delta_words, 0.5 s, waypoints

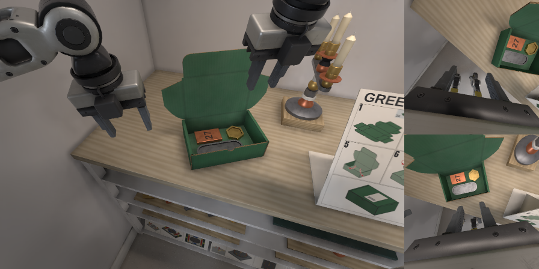R 121 191 333, -6 96 27, 98 0 21, 36. L -156 276 290, 4 99 14, 98 -7 21, 67. Base. Head -12 46. Camera 483, 0 72 70, 100 0 0

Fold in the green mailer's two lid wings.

R right 55 down 107 away 45 tipaway 3 L left 19 up 17 away 53 tipaway 1 cw 1 tipright 19 open 23 B500500500 E499500
